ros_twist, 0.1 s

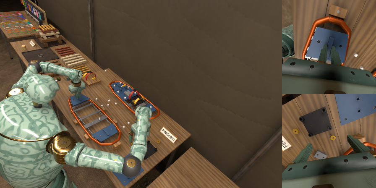R 511 -372 934, 0 0 -100, -96 27 0, 110. L 477 230 894, 0 1 -100, 100 -10 0, 13. Base. Camera -77 -744 1829, 64 45 -62, 65 -75 12

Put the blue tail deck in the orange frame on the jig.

right_twist: {linear: {x: 0.000, y: 0.000, z: 0.000}, angular: {x: 0.00, y: 0.00, z: 0.00}}
right_gripper: {position: 0.110}
left_twist: {linear: {x: 0.000, y: 0.000, z: 0.000}, angular: {x: 0.00, y: 0.00, z: 0.00}}
left_gripper: {position: 0.000}
cmd_vel: {linear: {x: 0.000, y: 0.000}, angular: {z: 0.00}}
